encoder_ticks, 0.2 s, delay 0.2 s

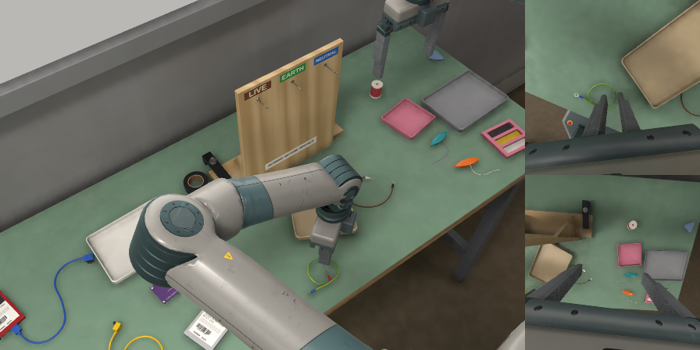R joints 111 29 -98 69 -74 98 -140, 716 -227 1025, 0 0 -100, 0 -100 0, 128. L joints 110 29 -117 122 96 -67 128, 490 113 822, 0 0 -100, 64 -77 0, 22. Torso joints 579. Camera 45 492 1856, 53 -28 -80, -50 -87 -3
3311,2374,928,2833,1211,3165,457,128,3298,2380,717,3440,3140,1291,3499,22,579

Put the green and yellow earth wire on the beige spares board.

3310,2374,928,2833,1211,3165,457,128,3291,2375,715,3437,3134,1294,3504,22,579
